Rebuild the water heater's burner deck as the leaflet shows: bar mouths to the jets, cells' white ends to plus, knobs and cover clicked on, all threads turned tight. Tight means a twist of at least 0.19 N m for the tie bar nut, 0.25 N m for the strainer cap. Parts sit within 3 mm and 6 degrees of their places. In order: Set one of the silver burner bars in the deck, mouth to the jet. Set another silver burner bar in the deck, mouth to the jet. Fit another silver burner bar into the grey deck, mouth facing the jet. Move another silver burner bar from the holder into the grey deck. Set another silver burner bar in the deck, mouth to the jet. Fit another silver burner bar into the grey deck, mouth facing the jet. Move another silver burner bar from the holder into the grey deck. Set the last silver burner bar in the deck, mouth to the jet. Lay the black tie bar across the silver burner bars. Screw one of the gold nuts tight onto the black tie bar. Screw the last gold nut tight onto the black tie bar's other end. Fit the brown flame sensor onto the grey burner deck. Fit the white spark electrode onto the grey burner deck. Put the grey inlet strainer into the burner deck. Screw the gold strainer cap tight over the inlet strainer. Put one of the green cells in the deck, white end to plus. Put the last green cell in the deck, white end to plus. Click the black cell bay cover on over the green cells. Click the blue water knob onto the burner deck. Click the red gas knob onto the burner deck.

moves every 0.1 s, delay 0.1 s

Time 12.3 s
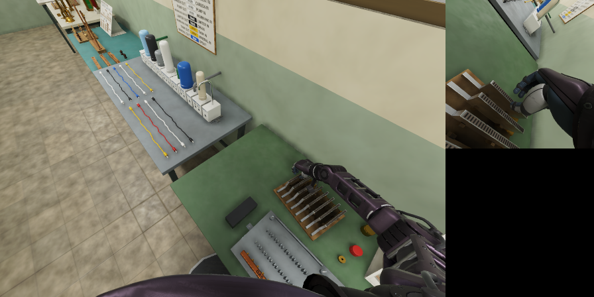C554 R586676341516598509451500587016t513525605i520554605m505554606r491534555l482532550e594600261

R498500500
hold
hold
R499499499
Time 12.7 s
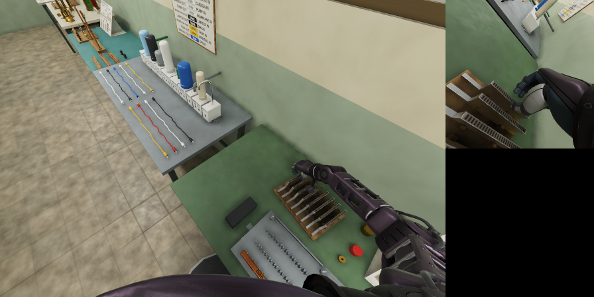C554 R585676342515598508452500588016t513525605i520554605m505554606r491534555l482532550e594600261

R499500499
R499502499
R499506500
R500510500500499500500
R500512500
R500510500
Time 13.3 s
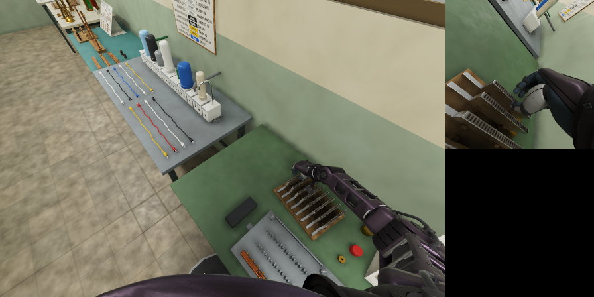C554 R586679342515599508451500587016t513525605i520554605m505554606r491534555l482532550e591602262

R499506500
R499503500
R499501499
hold
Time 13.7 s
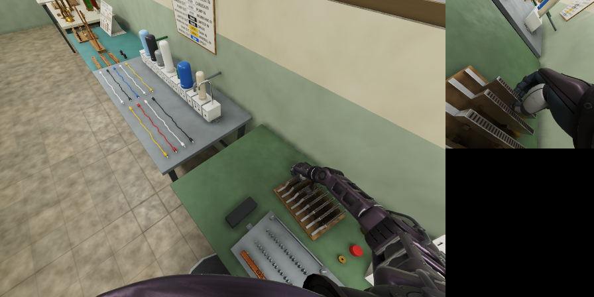C554 R586682342515599509451500587016t513525605i520554605m505554606r491534555l482532550e590603263

hold
hold
hold
R498498499
hold
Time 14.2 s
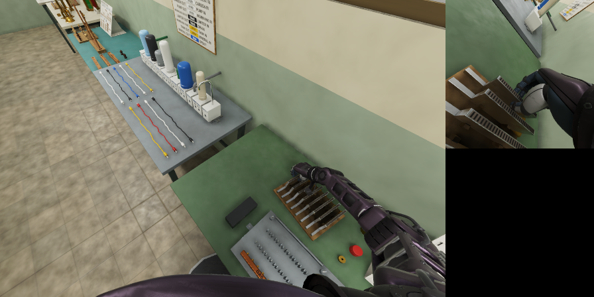C554 R586682342515599509451500587016t513525605i520554605m505554606r491534555l482532550e590603263

hold
hold
Rt501508499i498495499m499495498
Rt501512497
Rt501512497i499495499m499495498
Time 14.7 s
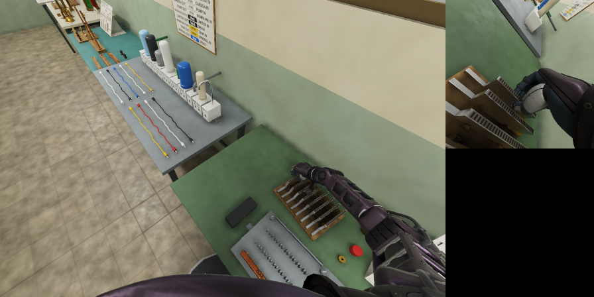C554 R586681342515599508451500587008t513530604i518551605m504550604r491534555l482532550e590603263

Rt502512495i500495498m499495497
Rt501512495i500495498
Rt501512495m499495497
Ri499495498
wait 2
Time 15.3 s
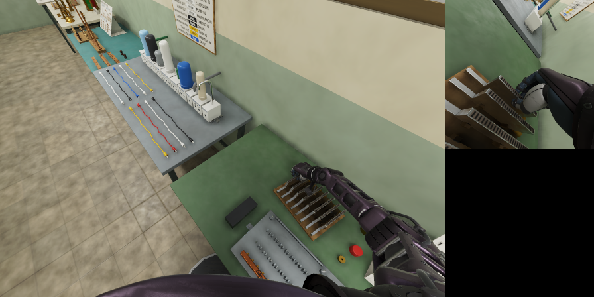C554 R586682341515599508451500587005t513531603i518549604m502549603r491534555l482532550e590603263

R498492500
R498484500
R499471500
R499460499500499499500
R496458494498497499500
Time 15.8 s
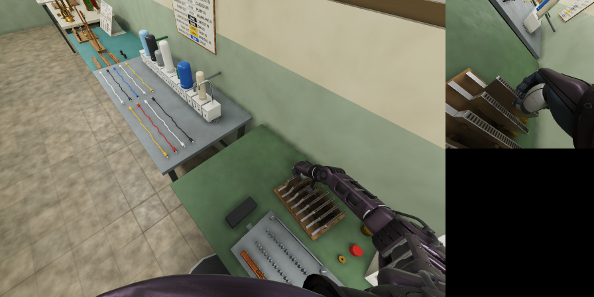C554 R585675342515598509451500587005t513532603i518549604m502549603r491534555l482532550e596598260

R491463489496493499500
R481475478492486500500
R472486468489478499500
R463494458489469498500
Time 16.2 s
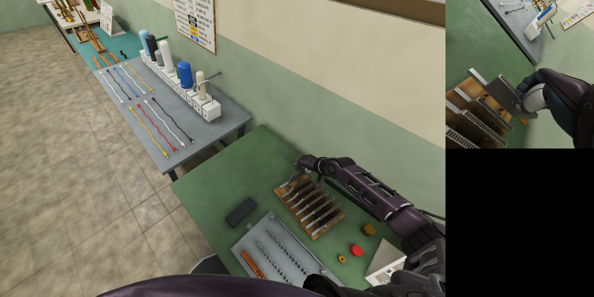C554 R581662336516599504440506580005t513532603i518549604m502549603r491534555l482532550e602592257

R459498454492464497500
R454503452497460496500
R453507454503459496500
R452511456510460498500
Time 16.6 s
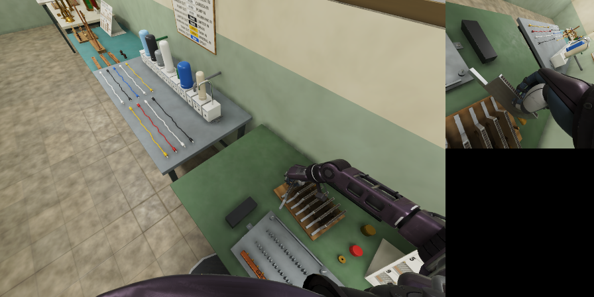C554 R566662320519598505412515544005t513532603i518549604m502549603r491534555l482532550e604590253

R452513457514461500500
R457512458511461501500
R465510460506460500500
R475507467500460498500
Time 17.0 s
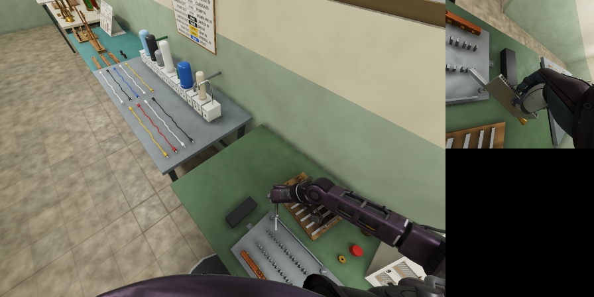C554 R549666305512595528401513497005t514532603i518549604m502549603r491534555l482532550e604592250

R482505472495459495500
R486502477493459494500
R488500479493459494500
R489498481494459495500
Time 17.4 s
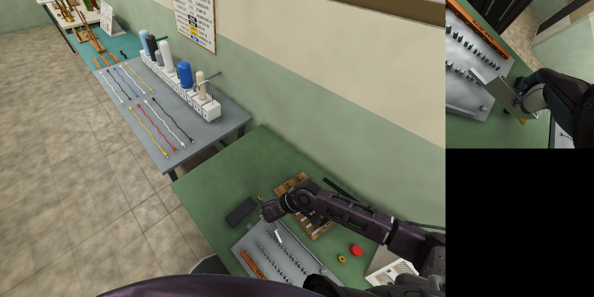C554 R542668294502596527418517446005t514532603i518549604m502549603r491534555l482532550e600594256

R491497483495458496500e487502526
R492497485495459497500e487496531
R494497487495460498500e487489536
R495496489494460499500e486486539
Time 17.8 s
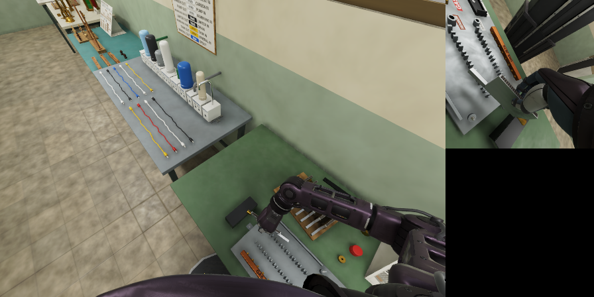C554 R539668287494598520459516410005t514532603i518549604m502549603r491534555l482532550e596594267

R497495490494460499500e484483540
R498494491494459500500e480482541
R500494492494459500500e477480540
R501494494493460500500e474479540
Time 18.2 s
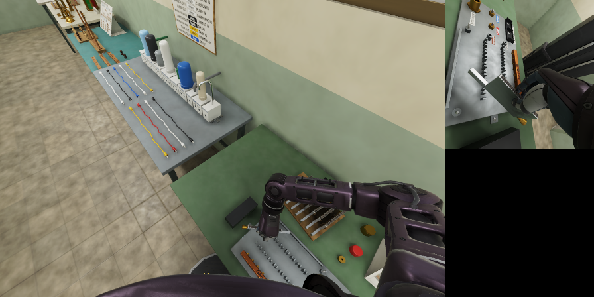C554 R537666283486599507511509401005t514532603i518549604m502549603r491534555l482532550e589587282

R502494496493463499500e471478538
R502494498493467499500e470479534
R503496499494472499500e471481529
R502502499495479499500e474487522
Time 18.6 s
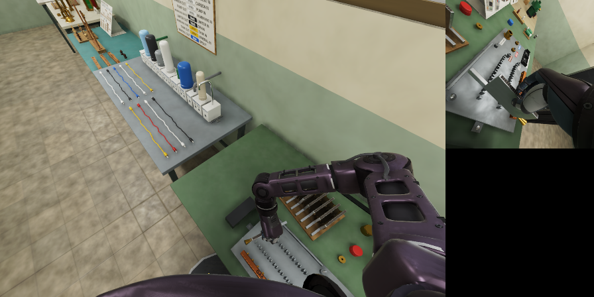C554 R539664281486599492555501417005t514532603i518549604m502549603r491534555l482532550e578579295

R502508499496485499500e476494516
R500516500498491499500e479502510
R500522499e484509504
R499520499e490511500
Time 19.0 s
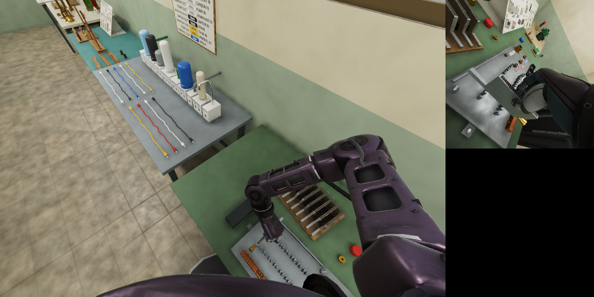C554 R540668281489598485570497428005t514532603i518549604m502549603r491534555l482532550e570579299

R499514499
hold
R499502499
hold
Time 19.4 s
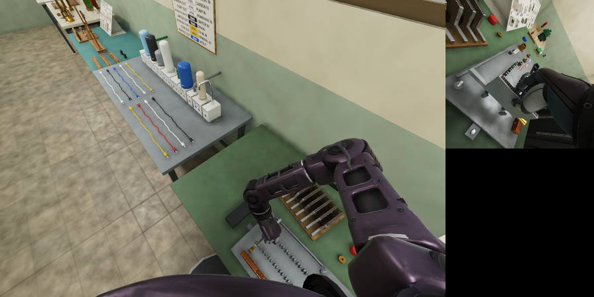C554 R540673280489598485570497428005t514532603i518549604m502549603r491534555l482532550e569582299

hold
hold
R500500498499501501500
R500502498
R500504498
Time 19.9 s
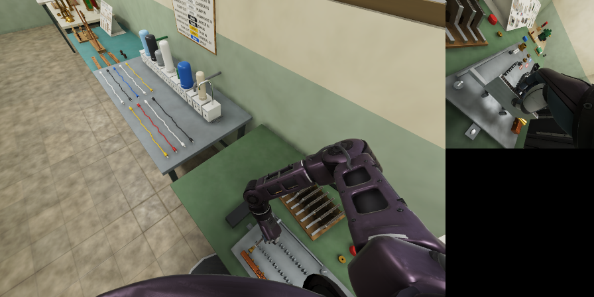C554 R540673280488598484569497428005t514532603i518549604m502549603r491534555l482532550e570582298

R499505499
R499506499
R499506499
R499506499
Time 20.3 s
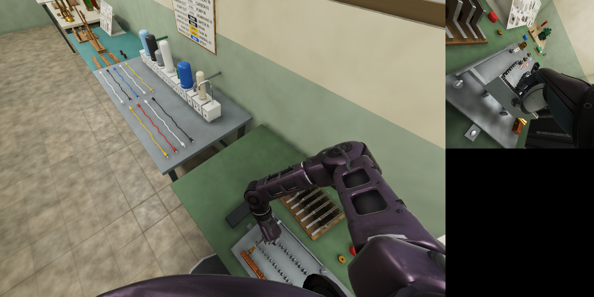C554 R540676280488598484569497428005t514532603i518549604m502549603r491534555l482532550e569584298

R499506500
R499506500
R500505501
R500505501
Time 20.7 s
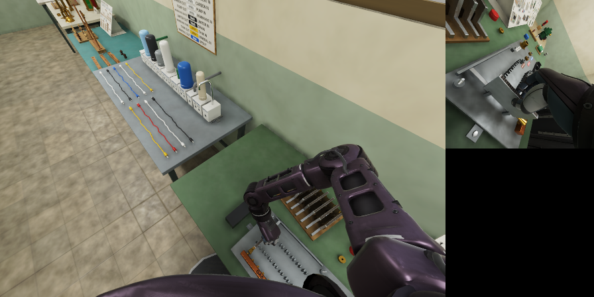C554 R540678280488598484569497428005t514532603i518549604m502549603r491534555l482532550e568585297

R500505500501500499500
R498506498502500497500
R497505498503500496500
R497505498504500496500
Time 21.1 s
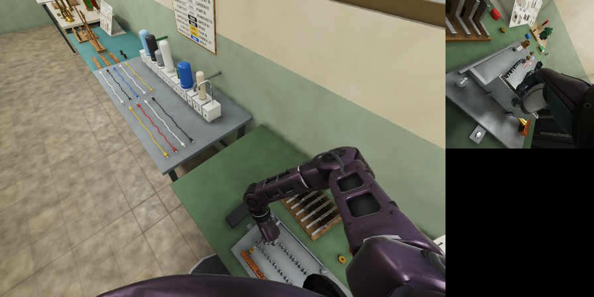C554 R540681280490598486569496428005t514532603i518549604m502549603r491534555l482532550e566587297

R497504498503500497500
hold
hold
hold
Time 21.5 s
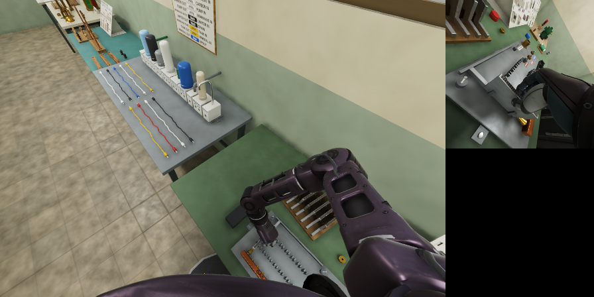C554 R540682280494599489569496428005t514532603i518549604m502549603r491534555l482532550e565588297

Rt500506498i500497499m500498499
Rt500501500i500499500m500499500
Rt500499500i500501500m500501500
hold
R499495499
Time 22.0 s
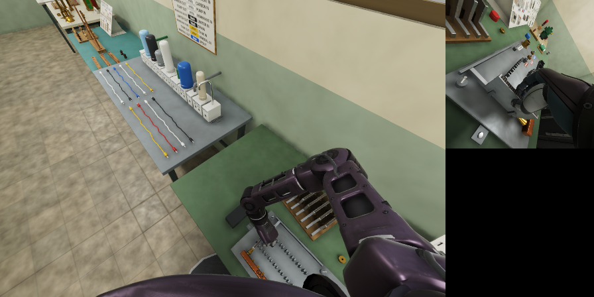C554 R540682280493599489569496427008t514530603i518551604m502550603r491534555l482532550e565588297

R499488500
R500479502502502500500
R500475505504506501500e513479505
R500478510508514502500t500498500m500499500
